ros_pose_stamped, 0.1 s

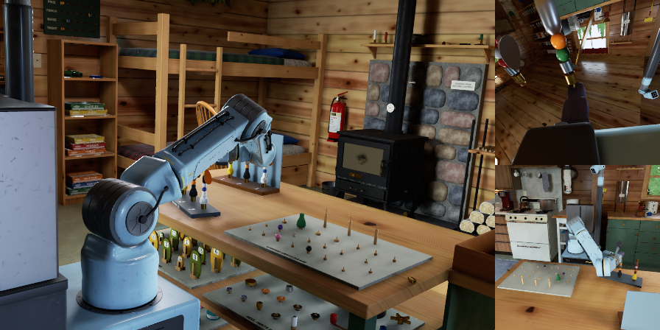R 501 349 172, -86 51 1, -51 -86 0, 0. Base. Camera -427 -871 432, 67 72 -19, 74 -67 6
pose: {position: {x: 0.5014, y: 0.3486, z: 0.1725}, orientation: {x: -0.680, y: 0.187, z: 0.684, w: 0.188}}
gripper: {position: 0.0000}
base: {forward: 0.0000, left: 0.0000, turn_left: 0.000}

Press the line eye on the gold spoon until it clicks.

pose: {position: {x: 0.5015, y: 0.3486, z: 0.1639}, orientation: {x: -0.679, y: 0.187, z: 0.684, w: 0.187}}
base: {forward: 0.0000, left: 0.0002, turn_left: 0.000}
